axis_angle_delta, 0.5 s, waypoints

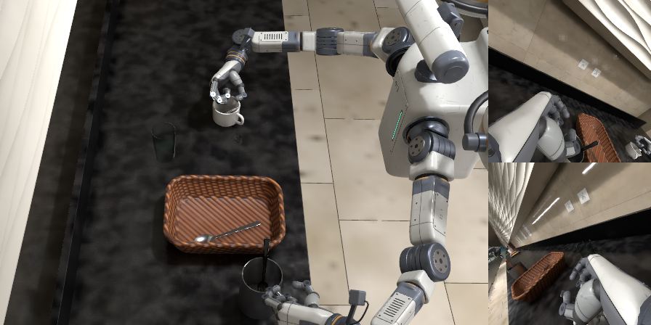R 496 -190 116, -32 87 -37, 92 38 8, 12, tips 17 28 106, 17 67 108, 6 44 73, -10 40 62, -22 40 57. L 406 488 270, 19 -92 -35, -98 -21 2, 12, tips 17 -28 107, 17 -66 108, 6 -44 74, -10 -41 66, -21 -39 59. Camera 578 1192 1457, -6 -65 -75, -100 3 6

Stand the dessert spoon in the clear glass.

right position: 0.2 -0.5 1.1; rotation: 0.10 -0.70 0.71 0.7; gripper: 1.2; thumb: 0.0 0.0 0.0; index: 0.0 -0.1 0.0; middle: 0.0 0.0 0.0; ring: 0.0 0.0 0.3; little: 0.1 0.0 0.2
left position: 0.0 0.0 0.0; gripper: 1.2; thumb: 0.0 0.0 0.0; index: 0.0 0.0 0.0; middle: 0.0 0.0 0.0; ring: 0.0 0.0 0.0; little: 0.0 0.0 0.0
